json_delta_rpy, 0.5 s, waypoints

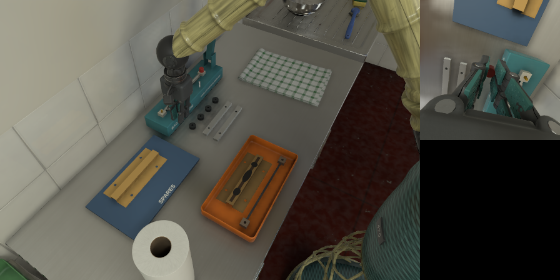R 773 -276 110, 0 0 -100, 95 -31 0, 14. Base. Camera 520 365 832, 15 -60 -78, -97 -23 -1

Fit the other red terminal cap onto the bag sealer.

{"arm": {"position": {"x": 70.4, "y": -28.1, "z": 0.2}, "grip": 0.00}}
